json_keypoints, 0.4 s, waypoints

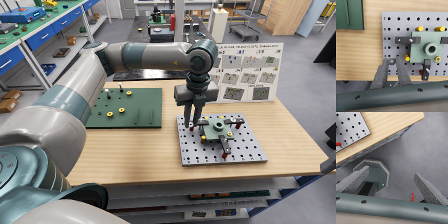R 453 -261 223, 0 0 -100, 0 -100 0, 128. L 492 163 131, -1 0 -100, 68 -73 -1, 22. Base. Head 31 45. Camera 125 41 569, 60 36 -71, 51 -86 0
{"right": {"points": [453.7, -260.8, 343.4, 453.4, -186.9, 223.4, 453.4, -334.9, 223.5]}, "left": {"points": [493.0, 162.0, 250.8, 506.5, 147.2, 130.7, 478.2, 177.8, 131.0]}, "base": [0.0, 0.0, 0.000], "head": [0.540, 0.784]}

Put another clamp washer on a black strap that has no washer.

{"right": {"points": [453.6, -261.3, 343.3, 453.4, -187.3, 223.3, 453.4, -335.3, 223.4]}, "left": {"points": [516.0, 49.2, 240.9, 522.0, 41.0, 120.9, 510.3, 57.2, 120.9]}, "base": [0.1, -0.1, 0.000]}
